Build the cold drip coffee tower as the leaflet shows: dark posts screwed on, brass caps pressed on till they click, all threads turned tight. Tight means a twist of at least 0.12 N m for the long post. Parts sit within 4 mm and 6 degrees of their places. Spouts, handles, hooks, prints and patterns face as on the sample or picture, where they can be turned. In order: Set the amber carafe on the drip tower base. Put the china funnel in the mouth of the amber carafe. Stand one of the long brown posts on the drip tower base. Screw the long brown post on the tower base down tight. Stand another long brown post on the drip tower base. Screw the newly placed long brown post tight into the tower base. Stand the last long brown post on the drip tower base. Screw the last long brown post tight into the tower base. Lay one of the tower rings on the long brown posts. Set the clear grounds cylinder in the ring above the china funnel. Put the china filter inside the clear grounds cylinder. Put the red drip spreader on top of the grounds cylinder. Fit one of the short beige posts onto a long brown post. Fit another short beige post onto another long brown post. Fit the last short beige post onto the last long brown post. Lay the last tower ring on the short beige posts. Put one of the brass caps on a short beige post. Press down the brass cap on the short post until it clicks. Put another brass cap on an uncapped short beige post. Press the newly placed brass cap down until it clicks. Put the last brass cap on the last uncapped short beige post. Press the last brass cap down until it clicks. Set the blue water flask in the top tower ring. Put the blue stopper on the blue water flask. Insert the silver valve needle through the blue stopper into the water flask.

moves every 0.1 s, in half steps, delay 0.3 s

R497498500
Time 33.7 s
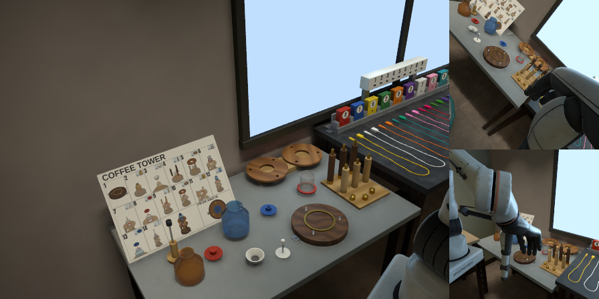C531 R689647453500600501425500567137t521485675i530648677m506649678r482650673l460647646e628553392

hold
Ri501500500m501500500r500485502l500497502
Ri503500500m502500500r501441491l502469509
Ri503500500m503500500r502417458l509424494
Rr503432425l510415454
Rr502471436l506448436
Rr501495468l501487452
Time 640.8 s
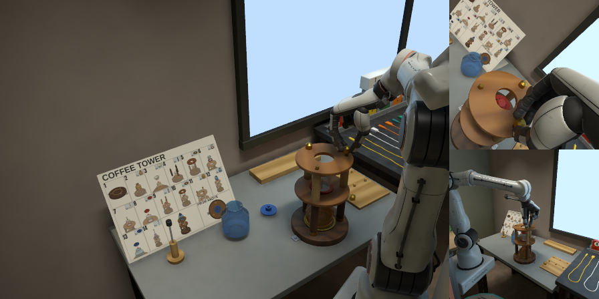C531 R583651498500600500426500567012t522548676i534580678m508582678r486561579l469559572e579577382

R499508499
R499508499
R500506500
R500506500
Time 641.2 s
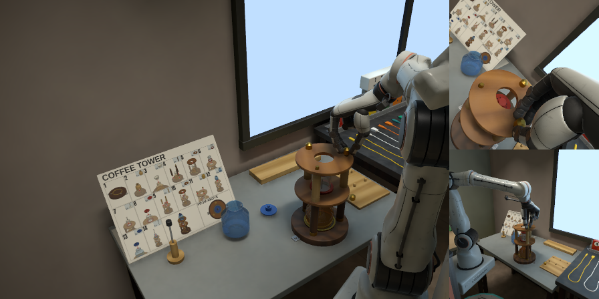C531 R583652498500600500426500567012t522548676i534580678m508582678r486561579l469559572e580577383

R500508500
R500510500
R500498500t500510498i499497499m500494497
hold
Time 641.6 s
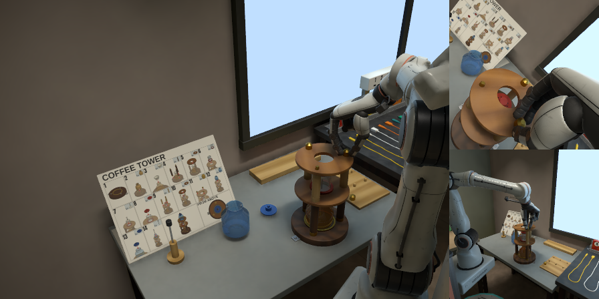C531 R583654498500600500426500567011t522548676i534580678m508581678r486561579l469559572e580577383

hold
Rm500493497
hold
hold
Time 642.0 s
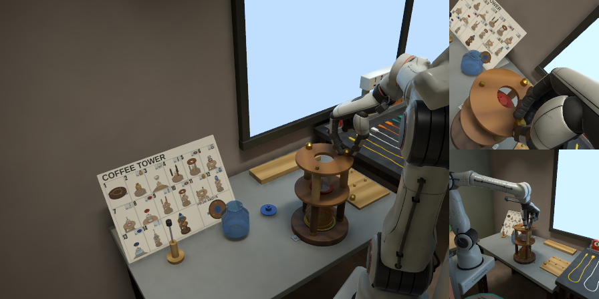C531 R583654498500600500426500567011t522548676i534580678m508581678r486561579l469559572e580577383

Rt500506498i499498499m500496498
Rt500501500i500499500m500499500
Rt500499500i500501500m500501500
Rt500499500i500502500m500501500
Rt500498500i500502500m500502500
Rt500498500i500502500m500502500
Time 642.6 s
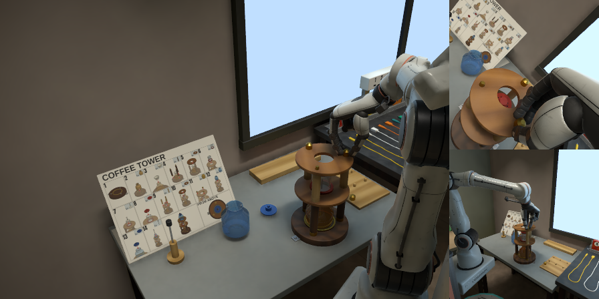C531 R583654498500600500426500567012t521548677i534580678m509582678r486561579l469559572e580577383

Ri500502500
Rt500501500i500503500m500502500r500499502l500499502
Ri500503500r500500505l500499504
Rr500497508l500498504
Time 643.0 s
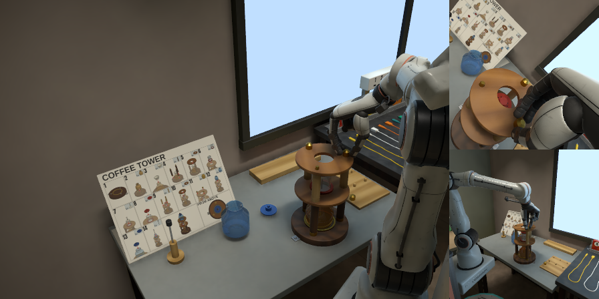C531 R583654498500600500426500567017t521545677i534583678m509584678r486561579l469559572e580577383

Rr500499504l501498507
Rr500500503l501498506
R500496500r500500503l501499505
R500486500
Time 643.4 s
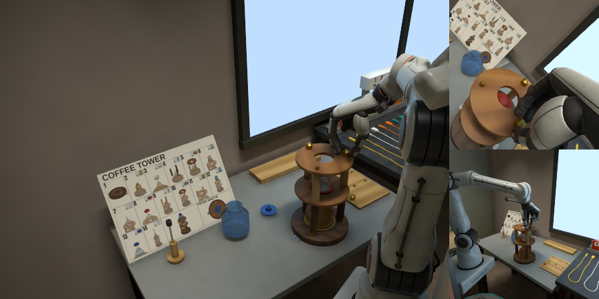C531 R583654498500600500426500567019t521546677i534586678m509586678r486560585l469558576e580577383

R500476500r500499502
R506476500r500499502l501500501
R508482503r500500502l501500501
R506490503r500500503
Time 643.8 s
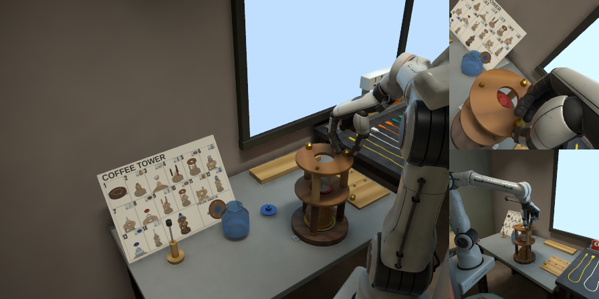C531 R583652498500600500426500567019t521546677i534586678m509586678r486559589l469556583e580577383

Rr500499502l500500501
hold
Rr500499501
Rt500505500i500496500m500495500
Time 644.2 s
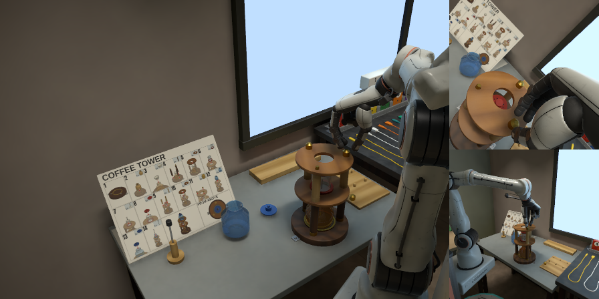C531 R584649499500600500426500567019t521546677i534586678m509586678r486558592l470556584e579577383

Rt500506500i500495500m500494500
Rt500506500i500495500m500494500
R500500500t500506500i500495500m500494500
Rt500505500i500495500m500494500
Rt500505500i500494500m500494500
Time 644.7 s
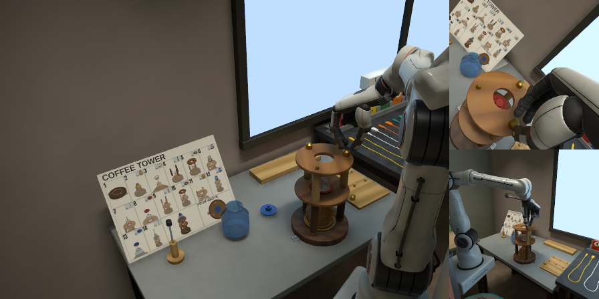C531 R584649499500600500426500567012t521550677i534583678m509582678r486557594l470556584e579577383

Rt500501499i499498499m500499499
R500502500t500505498i499497499m500497498r500500499l501500499
R500504500t500509497i499496499m500496498r500500496l501501496
R499506499t501512497i499495499m500494498r500500496
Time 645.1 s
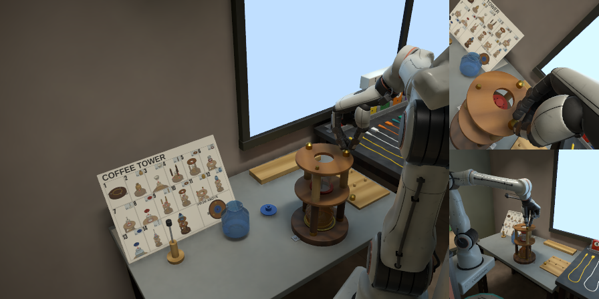C531 R584649499500600500426500567000t522556677i534577678m509575679r486557594l470556584e580577383

R500506497t500505499i500498499m500497499r500500496l501501496
R501508499t500502500i500499500m500499500r500500496l501501497
R501510499r500500496l500500497
R501512499t500505498i499498499m500497499r500501497l500500498
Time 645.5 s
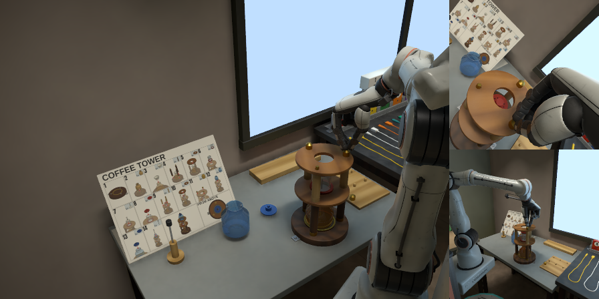C531 R584650499500600500426500567000t522560676i533574678m509573677r486557590l470556581e580577383

R501516499r499502498
R501518499
R501522499r500501500
R503526497
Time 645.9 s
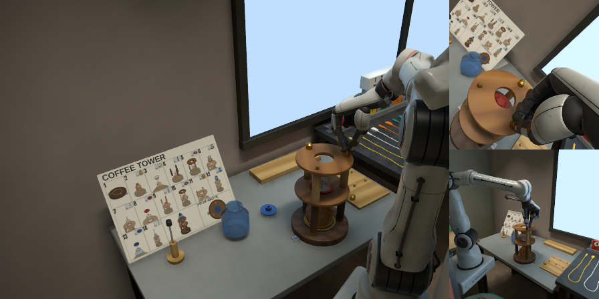C531 R584650498500600500426500567000t522560676i534574678m509572677r486557586l470557577e579577383

R503530497
R504534496
R504538496
R506542497
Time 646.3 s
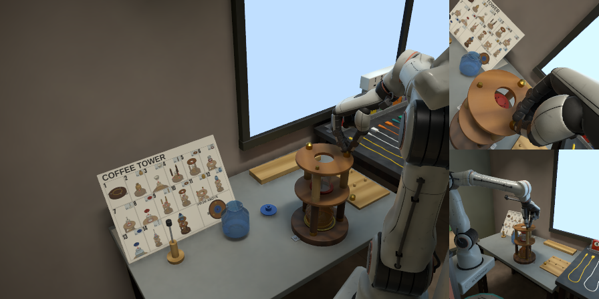C531 R584651499499600501426499567000t521559676i533574677m509571677r486559585l470557577e579577383

R500500503499500499500
hold
R499504501499500499500
hold
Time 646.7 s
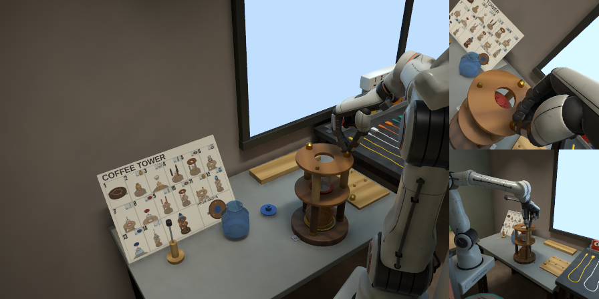C531 R584651499499600502426498567000t521559676i533574677m509571677r486559585l470557577e579577383

hold
hold
R501478501499500499500t500504499m500499499
R504456507t500497500i500504500m500505500r499499503l501500502
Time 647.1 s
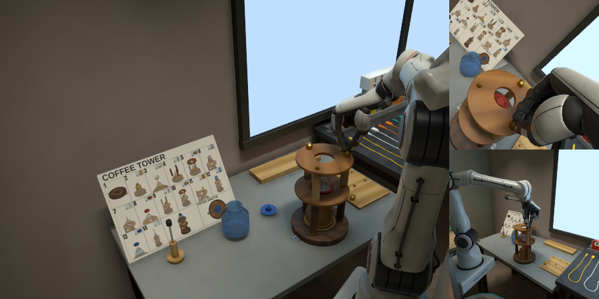C531 R584651499499600501426499567000t522560676i533574677m509572678r486559585l470557577e579577383

R517450531499496499500t500488500i501512501m500514500r500499507l501499506
R531466556499494499500t500482500i501516501m500514500l500499506
R540500573499490501500t500485501m500513501r500499504l500498504
R543534573499488501500i500506500r500500503l500500502
